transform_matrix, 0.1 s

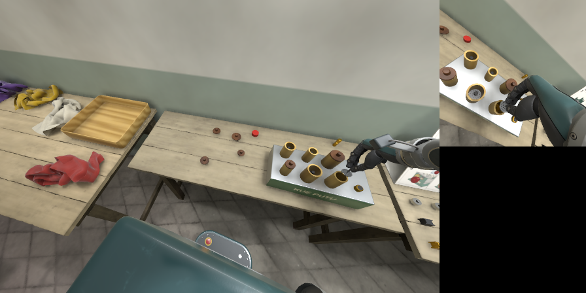R 465 -292 205, -14 -2 -99, 99 10 -14, 1, tips 16 38 124, 24 51 125, 7 57 126, -10 42 56, -22 42 51. Base. Camera 119 21 617, 53 21 -82, 36 -93 0
matrix: -0.106 0.985 -0.135 0.465 0.994 0.104 -0.017 -0.292 -0.002 -0.136 -0.991 0.205; gripper: 0.001; thumb: 0.016 0.038 0.124; index: 0.024 0.051 0.125; middle: 0.007 0.057 0.126; ring: -0.010 0.042 0.056; little: -0.022 0.042 0.051
base: 0.000 0.000 0.000

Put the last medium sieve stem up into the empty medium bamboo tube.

matrix: -0.106 0.985 -0.136 0.464 0.994 0.105 -0.017 -0.293 -0.002 -0.137 -0.991 0.191; gripper: 0.000; thumb: 0.016 0.049 0.121; index: 0.023 0.049 0.124; middle: 0.006 0.049 0.122; ring: -0.010 0.043 0.056; little: -0.021 0.041 0.051
